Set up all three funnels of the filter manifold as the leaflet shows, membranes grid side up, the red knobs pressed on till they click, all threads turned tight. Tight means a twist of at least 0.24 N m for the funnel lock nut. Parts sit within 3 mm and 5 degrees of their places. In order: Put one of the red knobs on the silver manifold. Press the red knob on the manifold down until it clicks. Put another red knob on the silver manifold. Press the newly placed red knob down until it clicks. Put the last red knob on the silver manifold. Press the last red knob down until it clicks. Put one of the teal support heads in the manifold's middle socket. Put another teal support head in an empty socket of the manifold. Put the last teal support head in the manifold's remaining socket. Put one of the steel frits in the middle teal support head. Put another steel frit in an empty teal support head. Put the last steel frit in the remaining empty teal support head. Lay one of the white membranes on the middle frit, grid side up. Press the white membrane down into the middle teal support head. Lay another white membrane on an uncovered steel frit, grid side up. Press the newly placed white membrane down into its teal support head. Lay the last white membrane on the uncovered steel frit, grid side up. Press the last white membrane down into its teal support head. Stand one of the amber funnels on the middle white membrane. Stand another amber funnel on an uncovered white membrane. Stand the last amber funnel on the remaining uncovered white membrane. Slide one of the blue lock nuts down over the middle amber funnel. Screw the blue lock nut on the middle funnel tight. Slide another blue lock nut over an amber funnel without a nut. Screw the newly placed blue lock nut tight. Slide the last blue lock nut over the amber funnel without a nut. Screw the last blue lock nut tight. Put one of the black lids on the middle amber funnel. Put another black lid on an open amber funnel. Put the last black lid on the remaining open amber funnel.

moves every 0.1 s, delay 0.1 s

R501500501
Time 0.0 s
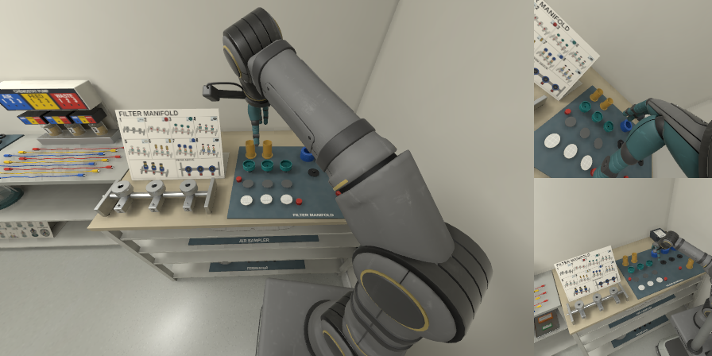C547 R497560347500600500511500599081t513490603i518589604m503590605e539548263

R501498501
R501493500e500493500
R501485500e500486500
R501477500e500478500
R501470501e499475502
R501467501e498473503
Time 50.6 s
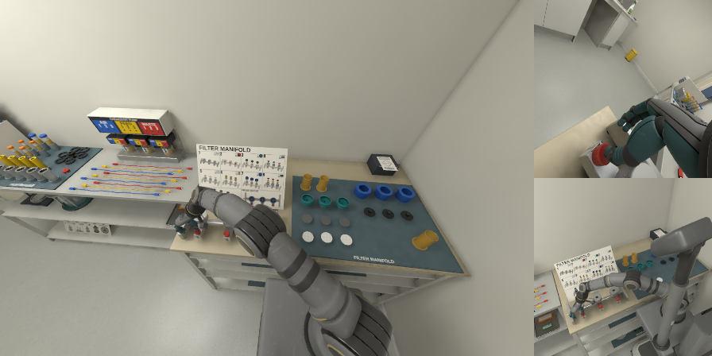C546 R422668335501600501401501485036t513514604i517563605m503563605e498587294

R501511500t499495501i500507500m500507500
R501504500t498488501i500513500m500512500
R502494501t499481500i500515500m500515500
R506484502t499479500
R516473506500502502500t500481498e511477495
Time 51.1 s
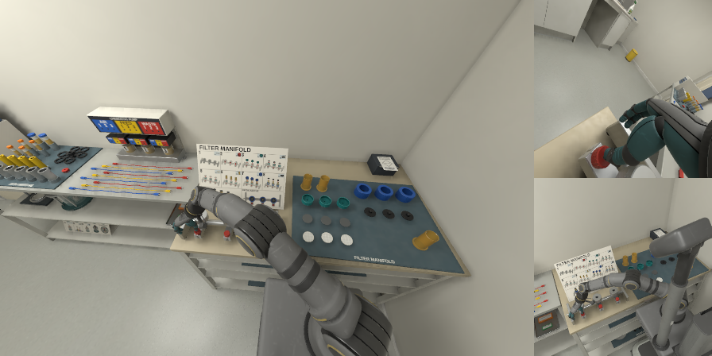C547 R423668334502600500401502485061t512503605i517577606m503576606e500585293

R531465510500505502500t500497499e518467493
R546467516500507501500t501504500
R557474520500509500500t501506501
R563483522500510500500
R566490523500510500500t500502500
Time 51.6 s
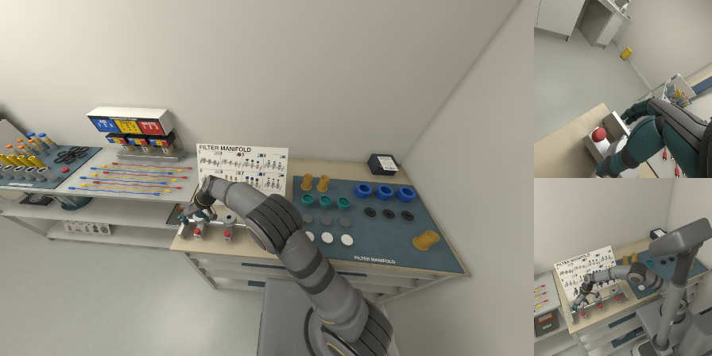C547 R440655341500600501400500495069t513498605i517579605m503580605e510571291

R567495523500510500500
R568498524500510500500
R568499524499510500500
R568499523499510499500e523489501
R567499523499510499500e521491501
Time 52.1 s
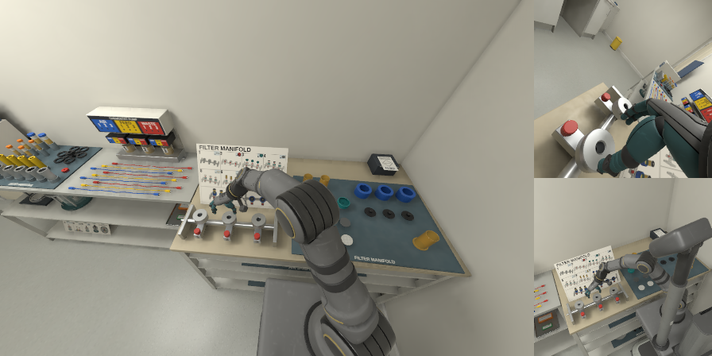C547 R465654349499600500400499508068t513499604i517579605m503580605e522564292

R567499523500510499500e520493502
R567499524500511500500e520495504
R568499524500511500500
R568499523500511500500
R568499523500510500500
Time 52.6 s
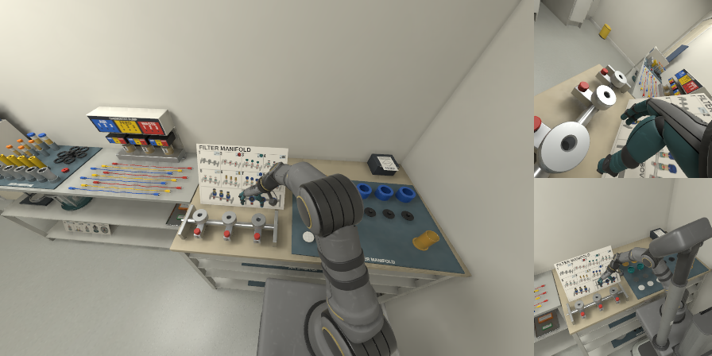C547 R492654359500600500403500523068t513499604i517579605m503580605e530562293

R567500523500510500500
R567500524500510500500
R567500524500510500500
R568500523500510500500
R567503523500510499500e517512516
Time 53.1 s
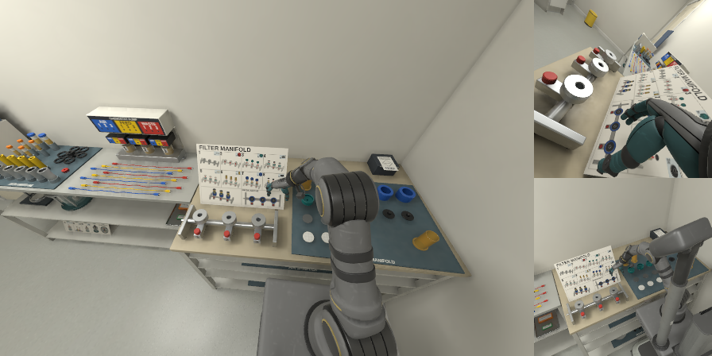C547 R522654370499600500407499537068t513499604i517579605m503580605e539564298

R567505523500511499500e517515517
R564512522500510500500
R561520521500510500500
R549527517500508500500
R533530511
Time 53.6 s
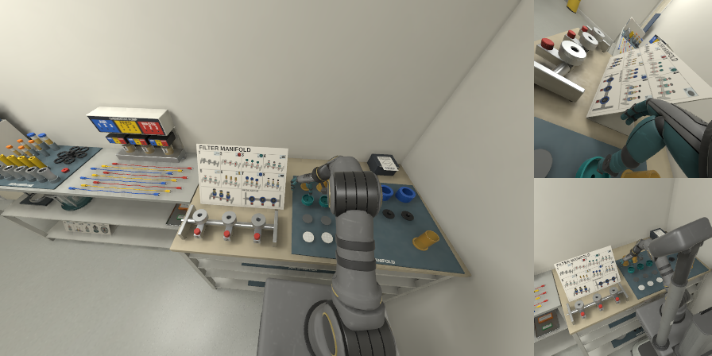C547 R545658378499600500413500549068t513499604i517579605m503580605e547572306

R516525506
R506515502
R502507501
hold
hold
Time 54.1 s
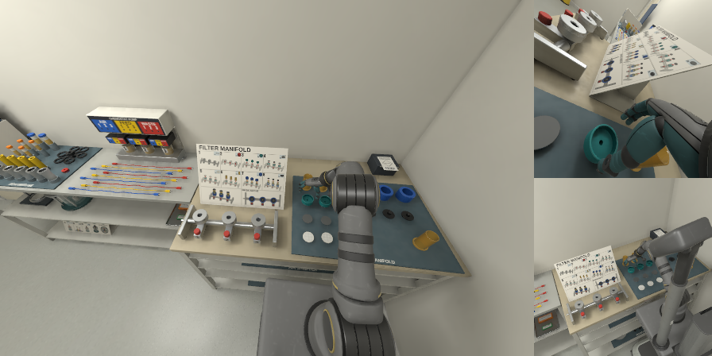C547 R551666380500600500414500552068t513499604i517579605m503580605e549577309

hold
hold
hold
hold
hold
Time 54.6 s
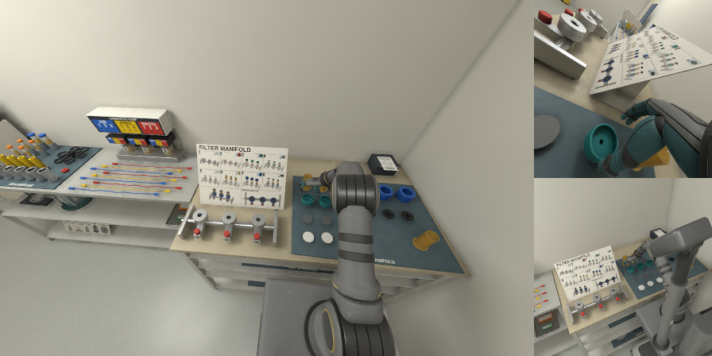C547 R551666380500600500414500552068t513499604i517579605m503580605e549577309

R499499499
hold
hold
hold
hold
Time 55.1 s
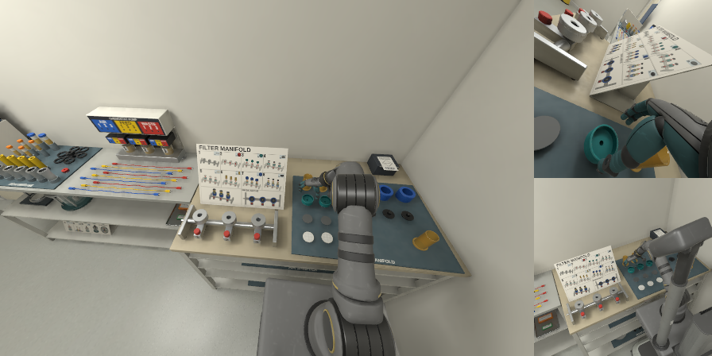C547 R551666380500600500414500552068t513499604i517579605m503580605e549577309

R501509498
R501518497
R501525497
R501525499
R501518499
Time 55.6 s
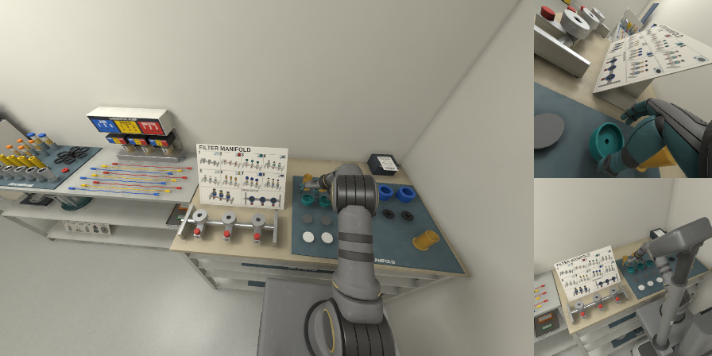C547 R551672379500600500414500552068t513499604i517579605m503580605e550579311

hold
R500503500
hold
hold
Rt500503500i500498500m500497500
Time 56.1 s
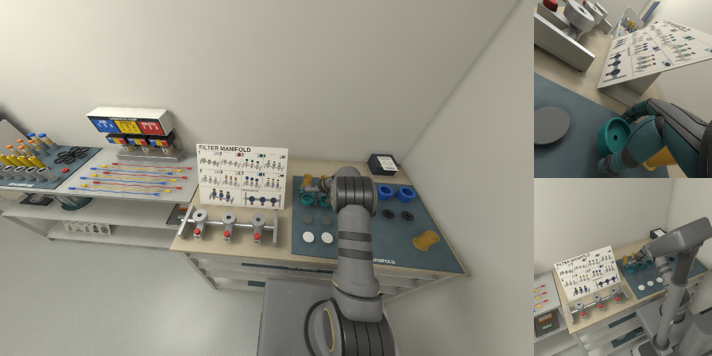C547 R551675379500600500414500552068t513499604i517579605m503580605e550581311

Rt500509500i500492500m500492500
Rt500502500i500499500m500499500
Rt500506500i500497500m500498500
Ri500497500m500496500
Rt500505500
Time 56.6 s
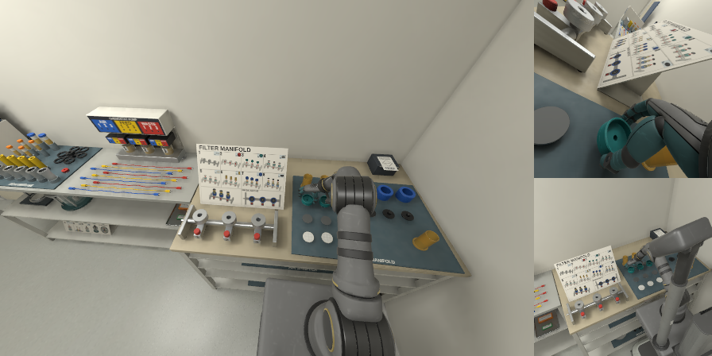C547 R551675379500600500414500552057t513505605i517575605m503575605e550581311

Rt500504500i500496500m500495500
Rt500501500i501500500m500499500
Rt500506500i500497500m500499500
Rt500511499i500494500m500497499
R500498500t500513499i500493500m500496499
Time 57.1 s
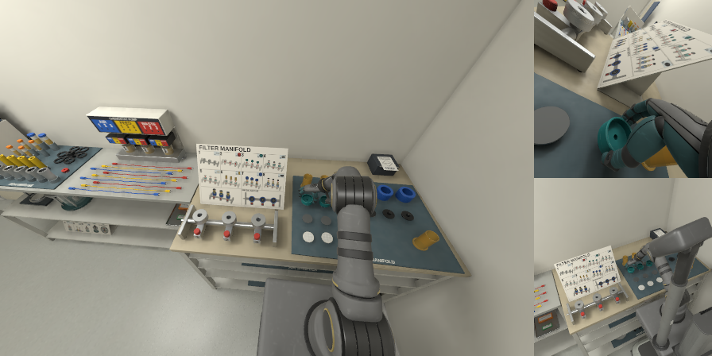C547 R551675379500600500414500552051t513508604i518572605m503572605e550581311

R500492500
R500484500t501513499i499491499m500494499
R499472499e493485492
R496462498500499500500
R481458492500494500500
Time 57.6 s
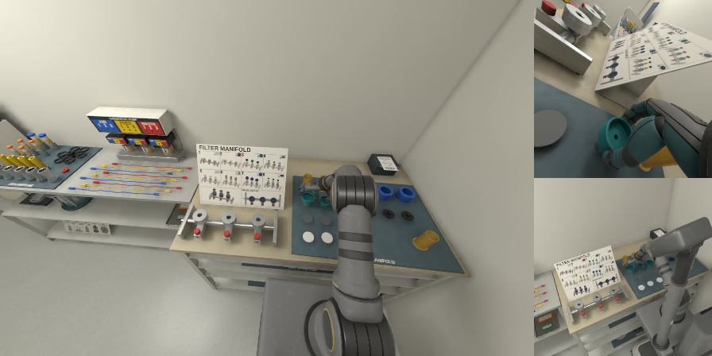C547 R550670379500600500414500552050t513509604i517571605m503571605e549577309

R464460487500488500500
R448469481500483500500
R439478478500480500500
R435485476500479500500i500494500
R434488476500479500500
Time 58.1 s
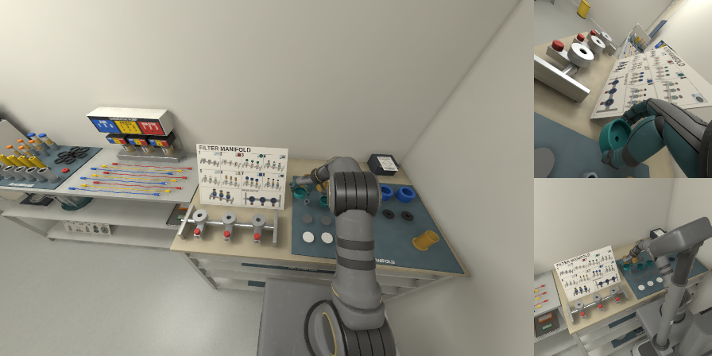C547 R534656373500600501406500535049t513509605i517569605m503571605e542568302

R434490476500479501500e478492488
R434490476499479501500
R434490476499478500500
R434490476499478500500
R434490476500478500500
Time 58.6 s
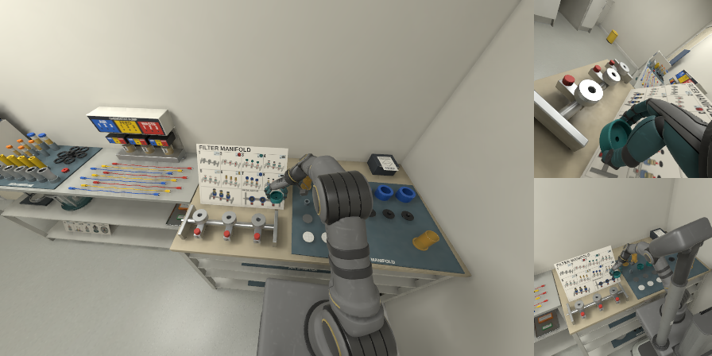C547 R504652362500600500400500502049t513509605i517570605m503571605e533565298

R434490476500479501500
R434490476500479501500
R435490476500479501500
R435491476500479501500e474510499
R438494477500480500500
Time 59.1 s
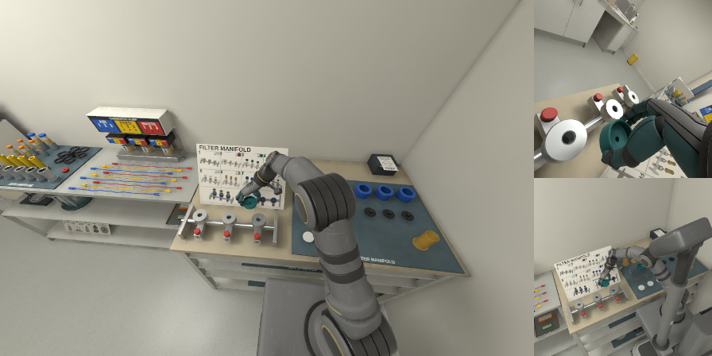C547 R476648352500600500404500472049t513509605i517570605m503571605e524567296

R450500481500484500500
R464506486500488500500
R481507493t499513499m501495500
R492504497
R498501499
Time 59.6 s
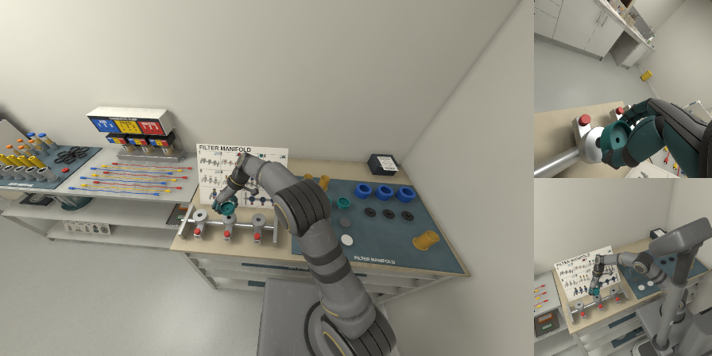C547 R462649347500600500410500457048t513510605i518569605m503572605e518571297

hold
hold
Rt501512499m501493499
hold
hold
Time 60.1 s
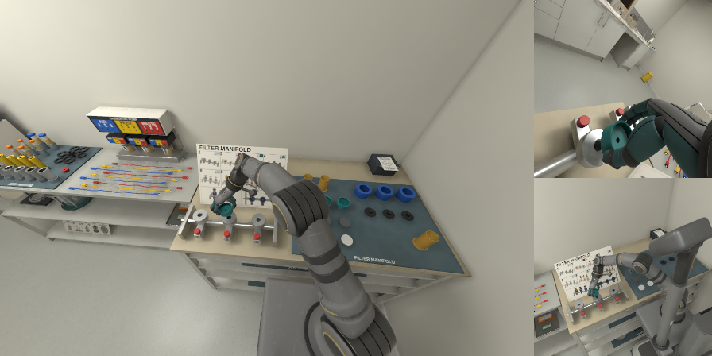C547 R462649347500600500410500457048t512510605i518569605m504572605e518571297

hold
hold
hold
R502499500
hold
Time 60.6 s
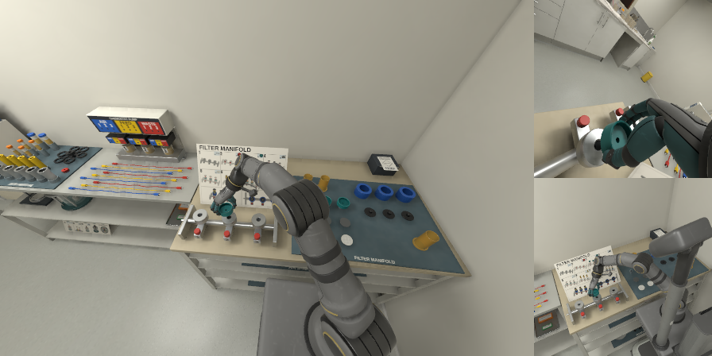C547 R462649347500600500410500457048t512510605i518569605m504572605e518571297

hold
hold
R504501498505500503500
R506504495509500506500
R507509494510500506500
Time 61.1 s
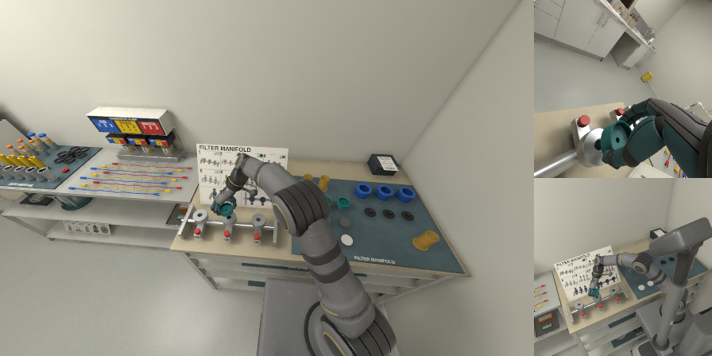C547 R462650347498600502410500457048t512510605i518569605m504572605e519569296

R506513495508500505500
R504516498
R503518499
R501518500
R501518500
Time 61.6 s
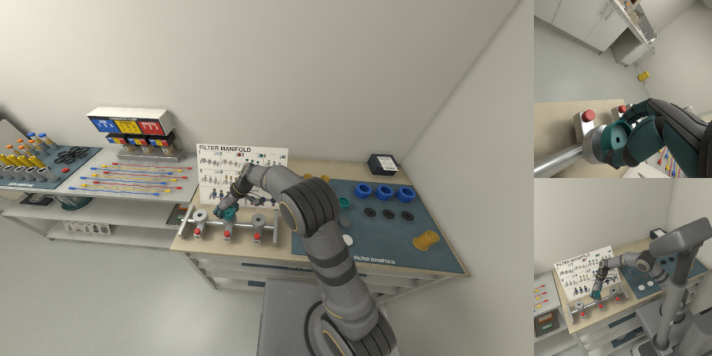C547 R463656345493599511410498457048t513510605i518569605m504572605e521568296

R501512500
Rt502512499m500493499
hold
hold
Rt501506500i500497500m500496500
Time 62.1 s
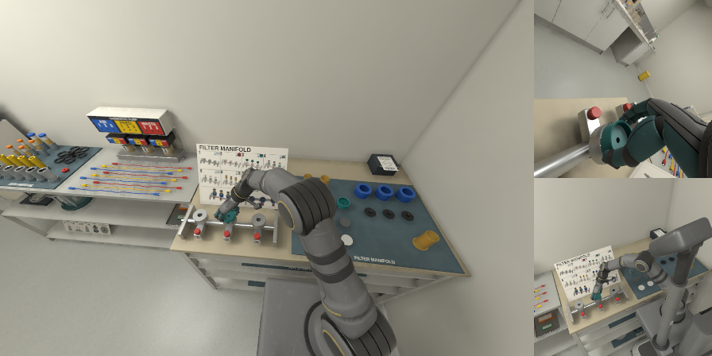C547 R463659345493599511410498457048t513510605i518569605m504572605e520569297

R502499500t499500500i500500501m501500500
Rt500499500i500501500m500501500
R502496501t500498500i500502500m500502500
R502485501t500498500m500502500
R506474502500501500500t500497500i500503500m500502500
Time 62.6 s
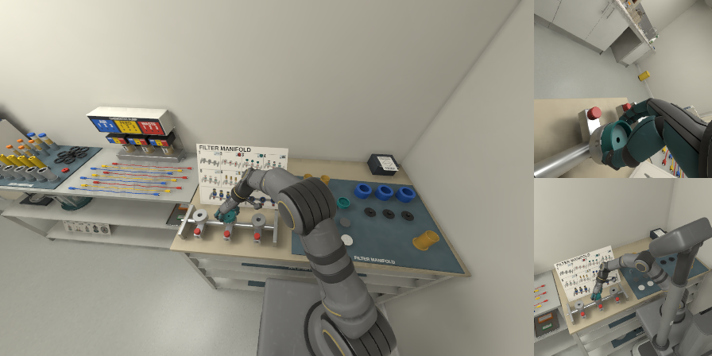C547 R464659345493599511410498457053t512508605i518572606m504575606e520569297

R522470506500507500500t500491500i500508500m500507500
R539475511499513500500m500506500
R555487516498519500500m500502500e520483489
R561498518498521499500
R564506519498522499500
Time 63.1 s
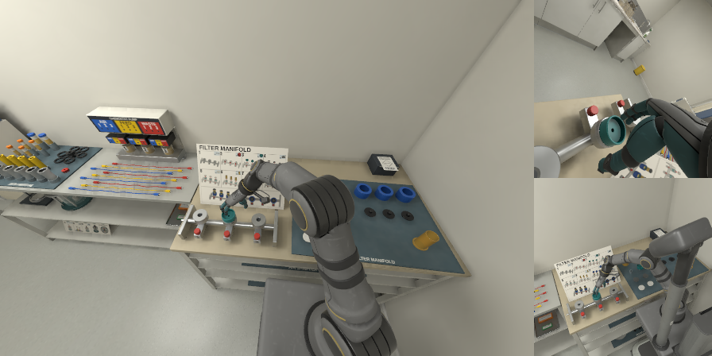C547 R478650350495599511404498473068t512499605i518580606m504580606e527562292

R565509519498522499500
R565510519497522499500
R565511519497522499500
R565511519497522500500
R565511519498522500500
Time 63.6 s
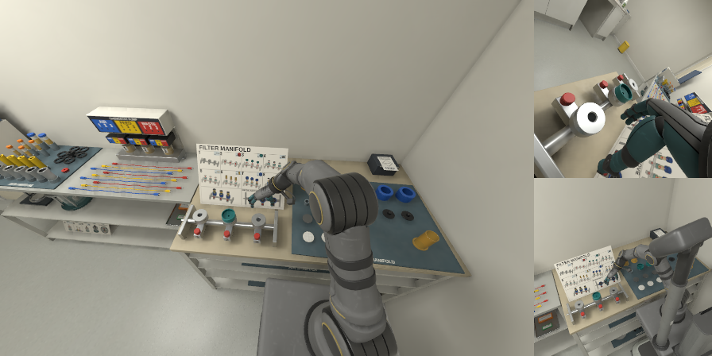C547 R502654357499600508400499501068t512499605i518580606m504580606e535561293

R565511519498522500500
R564511519498521500500e514506510
R565511519498522500500
R565511519498522500500
R565511519498522500500
